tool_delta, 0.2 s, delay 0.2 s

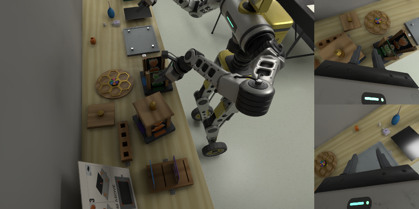R -115 716 1154, -70 71 13, 18 0 98, 54. L 6 710 598, -62 76 19, 40 10 91, 32. Base. Camera 972, -1 84 54, 100 1 0

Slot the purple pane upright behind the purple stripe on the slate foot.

R500500500500500500500 L452417471482493523500
